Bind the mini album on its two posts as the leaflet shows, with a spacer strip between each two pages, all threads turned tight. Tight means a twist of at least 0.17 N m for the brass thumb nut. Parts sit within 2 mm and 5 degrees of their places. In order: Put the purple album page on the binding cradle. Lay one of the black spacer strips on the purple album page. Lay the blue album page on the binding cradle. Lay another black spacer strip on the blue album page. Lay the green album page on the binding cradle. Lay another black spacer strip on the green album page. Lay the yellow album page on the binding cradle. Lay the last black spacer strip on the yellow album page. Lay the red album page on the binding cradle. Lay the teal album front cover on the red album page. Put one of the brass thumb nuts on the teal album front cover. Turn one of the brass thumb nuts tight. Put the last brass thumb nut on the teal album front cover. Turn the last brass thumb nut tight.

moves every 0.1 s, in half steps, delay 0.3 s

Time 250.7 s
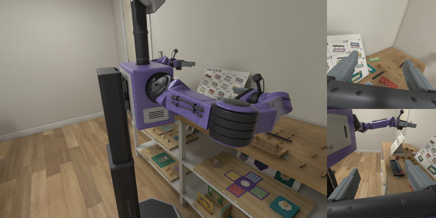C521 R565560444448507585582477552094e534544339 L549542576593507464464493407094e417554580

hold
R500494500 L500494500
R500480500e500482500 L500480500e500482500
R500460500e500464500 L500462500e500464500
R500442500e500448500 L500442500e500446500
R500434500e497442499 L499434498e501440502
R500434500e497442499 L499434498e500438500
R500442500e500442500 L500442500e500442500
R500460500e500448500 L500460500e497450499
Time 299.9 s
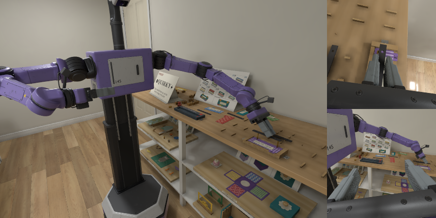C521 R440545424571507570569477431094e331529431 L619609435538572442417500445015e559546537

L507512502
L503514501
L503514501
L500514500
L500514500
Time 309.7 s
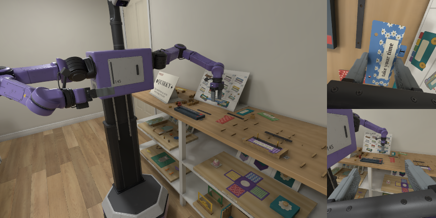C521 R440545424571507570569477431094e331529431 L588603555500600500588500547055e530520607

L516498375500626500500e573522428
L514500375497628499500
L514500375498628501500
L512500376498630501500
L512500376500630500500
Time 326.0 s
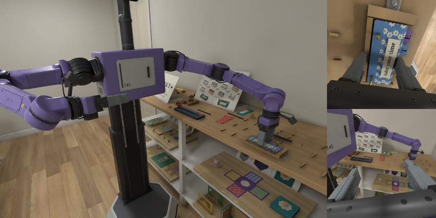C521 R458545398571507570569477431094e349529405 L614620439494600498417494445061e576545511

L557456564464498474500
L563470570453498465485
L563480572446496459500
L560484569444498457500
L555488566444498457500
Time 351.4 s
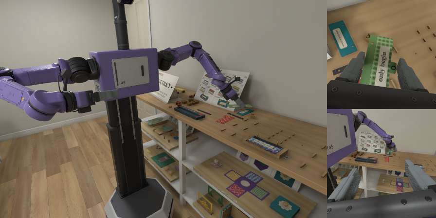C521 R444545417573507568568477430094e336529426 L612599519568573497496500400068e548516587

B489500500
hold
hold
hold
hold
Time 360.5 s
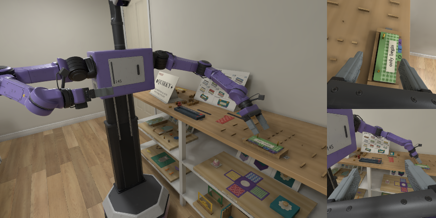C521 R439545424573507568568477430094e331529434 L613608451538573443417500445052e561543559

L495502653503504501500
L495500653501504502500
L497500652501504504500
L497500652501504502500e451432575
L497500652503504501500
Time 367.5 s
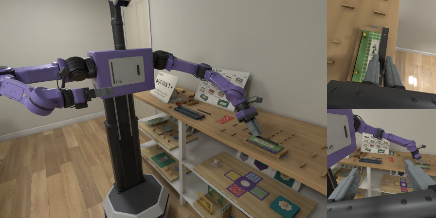C521 R439545424573507568568477430094e331529434 L605609437536575445416500445015e560550546

L548498531
L542506526e498504507
L529514518
L516518511
hold
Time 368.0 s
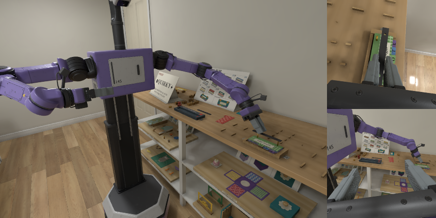C521 R439545424573507568568477430094e331529434 L613608442536575445416500445015e561548548

L503508503
hold
hold
hold
hold
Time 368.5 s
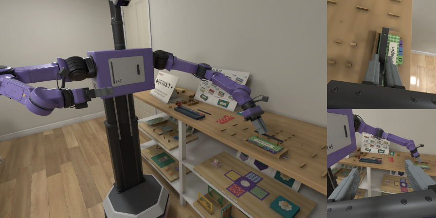C521 R439545424573507568568477430094e331529434 L615610444536575445417500445015e560550548

L500502500
L500504500
L500508500
L498510501
L498512501500498500500
L498514501
L500514500
L500514500
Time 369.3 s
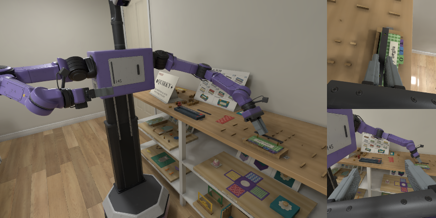C521 R439545424573507568568477430094e331529434 L615612444536576445417500445015e560550548

L500512500
L500514500
L500514500
L500514500
L500514500
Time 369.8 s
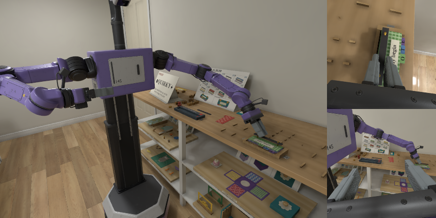C521 R439545424573507568568477430094e331529434 L615614444537575446417500444015e560551547

L500512500
L500510500
hold
hold
hold
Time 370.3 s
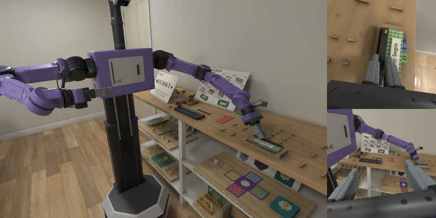C521 R439545424573507568568477430094e331529434 L615617444537575446417500444015e560552546

hold
L500500500500500500510
L500500500500500500506
hold
hold
L497488499
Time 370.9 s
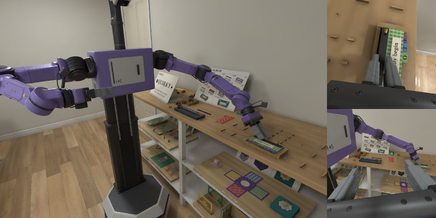C521 R439545424573507568568477430094e331529434 L615617444537575446417500444023e560552546

L497466499
L499436504501500502540
L501406515500500500540
L502388537500500500540
L503386568500500500540
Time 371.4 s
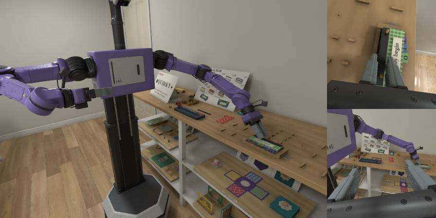C521 R439545424573507568568477430094e331529434 L615614444537576446417500444021e560551547

L505396599500498500540
L506408622498498501540
L507420637498496501527
L507428643
L507430645497496499500
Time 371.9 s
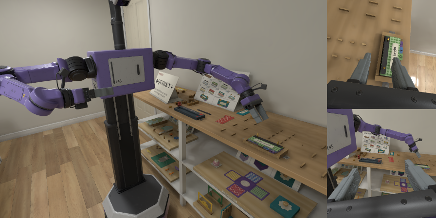C521 R439545424573507568568477430094e331529434 L616594456537575446417500444061e561540562

L507432645
L507432645497496499500e437424605
L507432645497496499500
L508430647497496499500
L506430647499496498500
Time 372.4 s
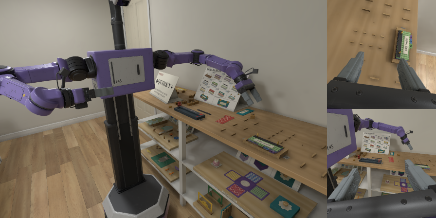C521 R439545424573507568568477430094e331529434 L617581483539574445419500442072e553527584

L507430645499496498500
L507432643500496500500e417460567
L507436637498496501500e422470557
L508442626498496501500e428478549
L506446614e439486539
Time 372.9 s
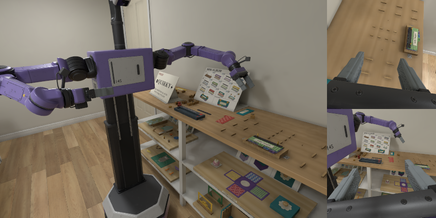C521 R439545424573507568568477430094e331529434 L618568510542573446421501439072e538515600

L505454597
L504464577500498500500
L504478549
hold
hold
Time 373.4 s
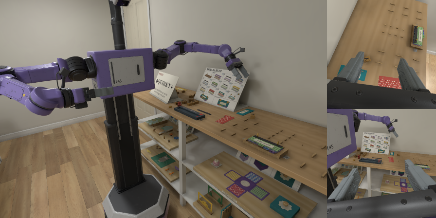C521 R439545424573507568568477430094e331529434 L619558531543572446422500438072e526513608

hold
hold
hold
B499500500
B495500500
B488500500
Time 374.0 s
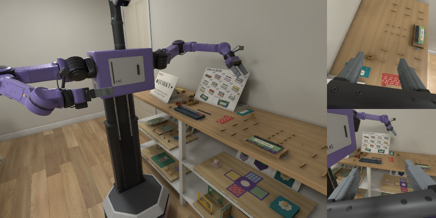C521 R439545424573507568568477430094e331529434 L620556534543573446422500437072e525513608

B481500500
B474500500
B467500500
B460500500
B454500500
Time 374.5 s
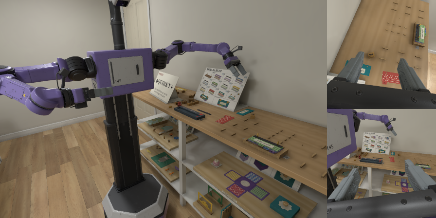C521 R437545428573507568568477430094e327529439 L617557538543573447422500437072e521512614

B449500500
B444500500
B439500500
B435500500
B431500500
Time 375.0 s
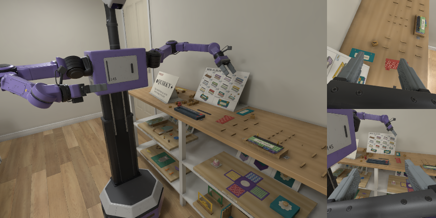C521 R425545447573507568568477430094e314529459 L605557557543573447422500437072e508513634

B428500500
B425500500
B423500500
B422500500
B422500500
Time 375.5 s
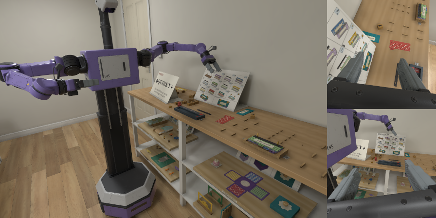C521 R406545476573507568568477430094e295529489 L586557586543573446422500437072e489513664

B422500501
B423500501
B424500500
B426500500
B429500500
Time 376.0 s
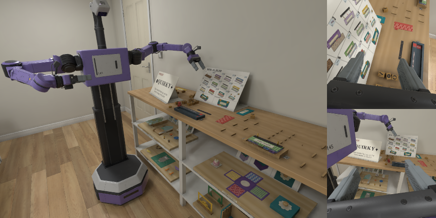C521 R384545510573507568568477430094e274529522 L565556620543573446422500437072e468513697

B432500500
B436500500
B440500500
B446500500
B451500500
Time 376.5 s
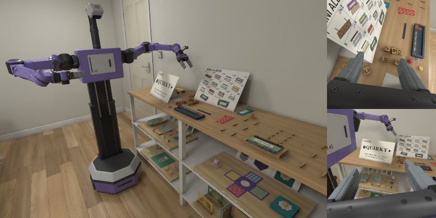C521 R365545540573507568568477430094e254529552 L545556651543572446422500437072e448513727

B457500500
L501500497500500500500 B463500500
L501500497 B469500500
B476500501
B483500500
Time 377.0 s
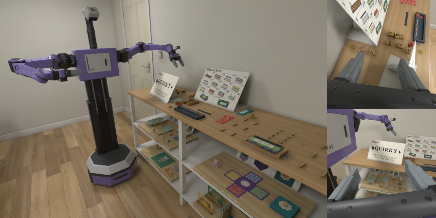C521 R351545562573507568568477430094e241529572 L531556672543572446422500437072e435513747

B490500500
hold
hold
hold
hold
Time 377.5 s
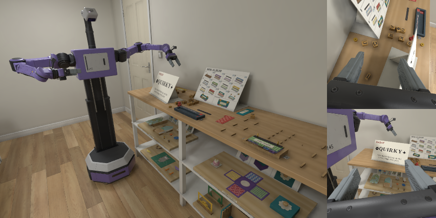C521 R345545570573507568568477430094e237529579 L526556680543572446422500437072e431513754

hold
L501506523
L504514545
L508524577
L510532602500502500500
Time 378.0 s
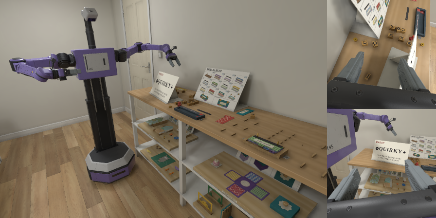C521 R346545570573507568568477430094e237529579 L526556680543572446422500437072e431513754

L511538623e465526522
L511542635e468526519
L511546644500502500500e471526516
L511550644500502500500e481532513
L513558641500502500500e494536508
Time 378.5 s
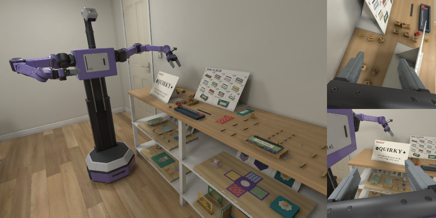C521 R346545570573507568568477430094e237529579 L527561696543572446422500438072e426517758

L512570633500502500500e499538504
L514590620500502500500e510542499
L513608603
L513624578
L512632555
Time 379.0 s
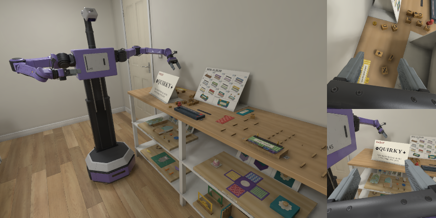C521 R346545570573507568568477430094e237529579 L530572722542572445421500439072e424523759

L509630533
L506622519
L506608511e525546481
L504594507e525538481
L505576503
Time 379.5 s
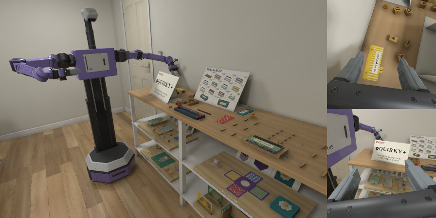C521 R346545570573507568568477430094e237529579 L532595735542572444420500440072e429535757

L503560503
L503538501
hold
hold
hold
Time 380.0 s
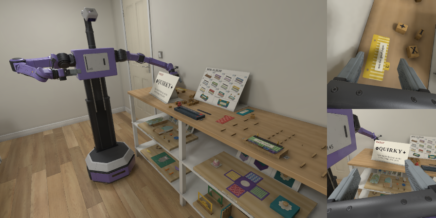C521 R346545570573507568568477430094e237529579 L533611736542572445420500440072e433542754

hold
L511514488500502500495
L522526478
L533538466
L538542462500502500500
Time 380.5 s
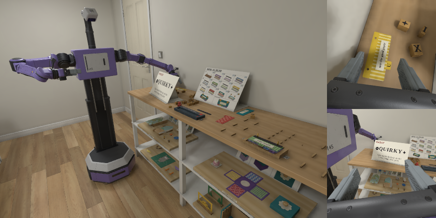C521 R346545570573507568568477430094e237529579 L533613736542572445420500439067e433542753

L534544468
L525540475500502500500
L516534484
L510526491
L505518496
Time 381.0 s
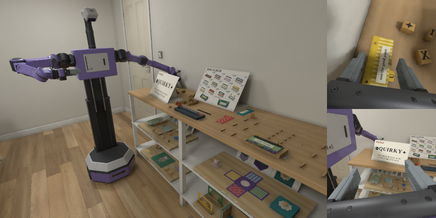C521 R346545570573507568568477430094e237529579 L539621730541572444420500441067e441547746

hold
hold
hold
L500502500
L500502500500500500460
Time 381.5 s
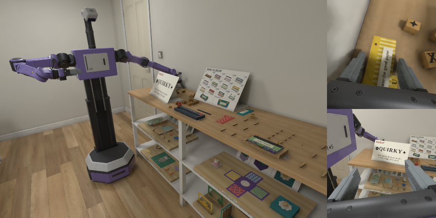C521 R346545570573507568568477430094e237529579 L541624729541572444419500441067e443550744

L500502500500500500460
L500502500500500500460
L499502498500500500490
L499502498500500500490
L499502498500500500490
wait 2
L500502500
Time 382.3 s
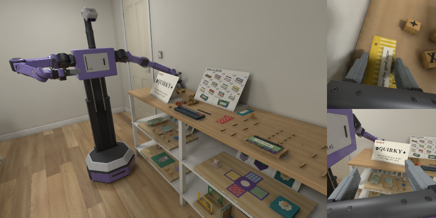C521 R346545570573507568568477430094e237529579 L541624729541572444419500441055e443550744

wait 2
L498486501
L497466499
L495438497
L492412496
L489386493e468434542
L489366491
L490354489
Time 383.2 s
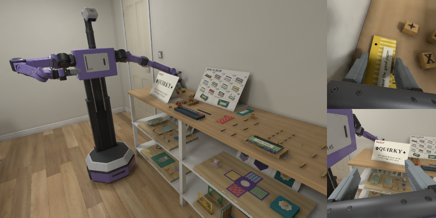C521 R346545570573507568568477430094e237529579 L540619729541572444420500441055e440546748

L489348487
L487348479
L484352465
Re502500499 L479362444e471442516
L476376421
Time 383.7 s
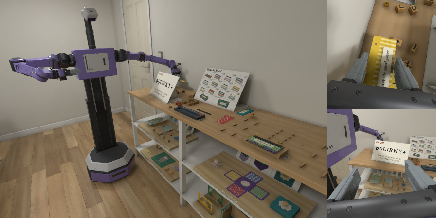C521 R346545570573507568568477430094e237529579 L538594727541572444420500441055e433533755

L473400397500502500500
L468422378500504500500
L468444365
L467458359
L467466355498504501500e517474488
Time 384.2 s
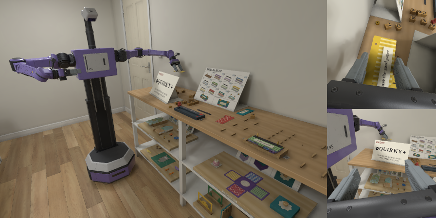C521 R346545570573507568568477430094e237529579 L534570715541572444419501441055e428524757

L467470353e526474483
L466474351498504501500
L466474351
L467474355500504500500
L467474361
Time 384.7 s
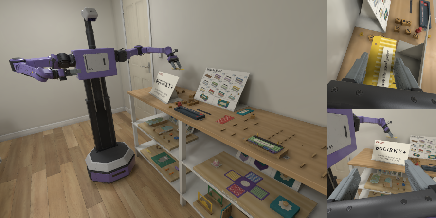C521 R346545570573507568568477430094e237529579 L528563688540572444418500442055e431519755

L470476371
L472478383
L477482396e542496467
L480484414
L485490442
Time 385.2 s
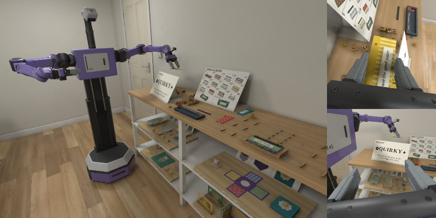C521 R346545570573507568568477430094e237529579 L522558662539572443417500444055e440518749

L491494467
hold
L499498496498502501500
hold
hold
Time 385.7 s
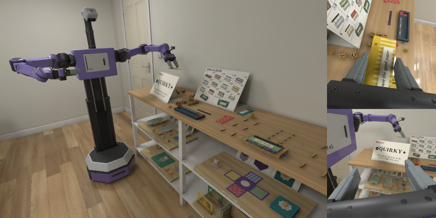C521 R346545570573507568568477430094e237529579 L519556648539572443417500444055e445518745

hold
hold
B503500500
B509500500
B517500500
